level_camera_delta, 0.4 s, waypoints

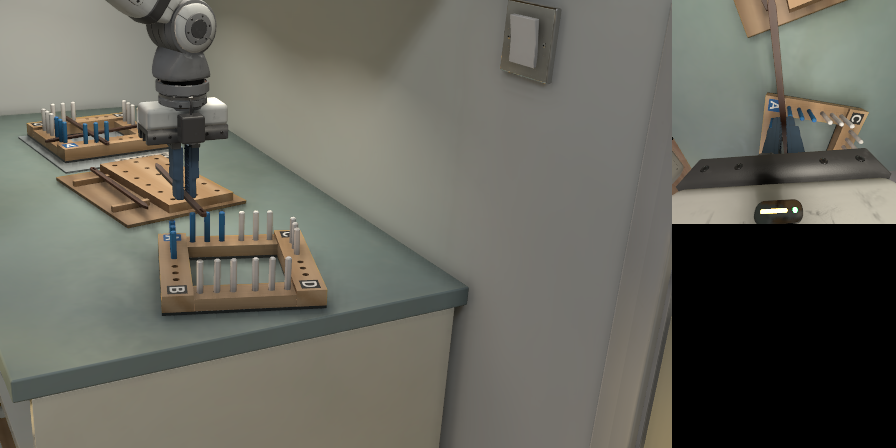R -188 402 1149, 1 100 1, 89 -1 45, 7. Base. Camera 1303, 2 36 93, 100 -5 0

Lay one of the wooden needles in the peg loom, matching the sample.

R574509407499513500494 B500500500
